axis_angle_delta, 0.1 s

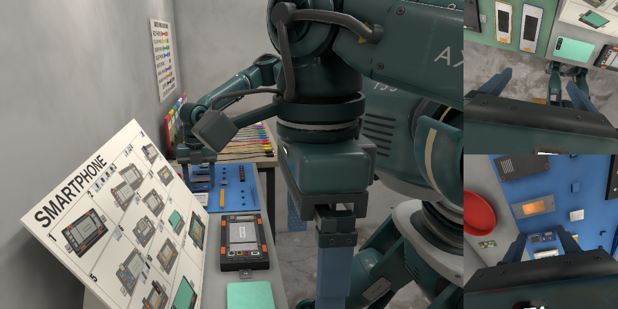R 472 -292 843, 0 0 -100, -100 0 0, 63. L 301 315 1051, 0 0 -100, 0 -100 0, 110. Base. Camera 368 562 1248, 1 -94 -35, -100 1 -5

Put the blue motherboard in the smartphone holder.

right position: 0.0 -0.3 0.0; rotation: 0.86 0.49 0.16 0.4
